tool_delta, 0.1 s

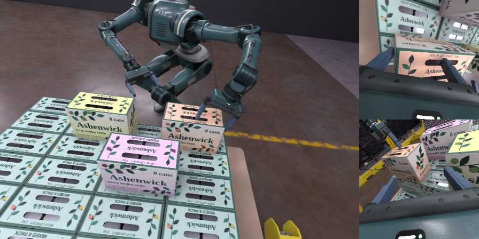R -109 465 724, 52 21 -83, -85 15 -50, 110. L 167 461 524, -32 95 -5, -94 -31 12, 110. Camera 1072, 6 66 75, 100 -9 0

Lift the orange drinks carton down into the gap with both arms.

R500500500500500500500 L493534509496498501500
